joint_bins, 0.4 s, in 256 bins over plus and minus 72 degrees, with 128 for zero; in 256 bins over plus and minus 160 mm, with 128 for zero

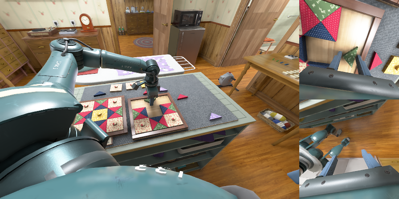R joints 110 52 -102 113 -64 88 4, 374 -184 175, -19 13 -97, 81 -55 -23, 75. L joints 97 61 -113 101 -94 73 2, 460 337 30, 5 6 -100, 62 78 8, 44. Torso joints 396. Base. Head 38 43. Camera 94 52 469, 57 45 -68, 62 -78 0

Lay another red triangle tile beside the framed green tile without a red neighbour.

128 128 128 128 128 128 128 174 129 128 128 128 123 128 129 102 128 128 128 128 128 128
